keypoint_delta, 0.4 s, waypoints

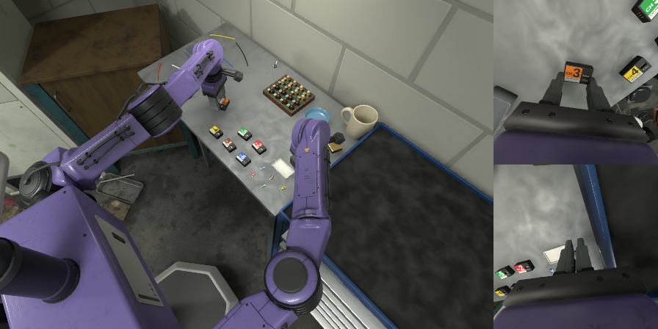R 138 767 413, 5 99 10, 50 6 -86, 9. L -141 787 710, 2 100 -1, -37 0 -93, 44. Camera 824, -4 87 49, 100 5 0

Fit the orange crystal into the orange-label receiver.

R475436478499472569501478595 L520445467532495488535497464
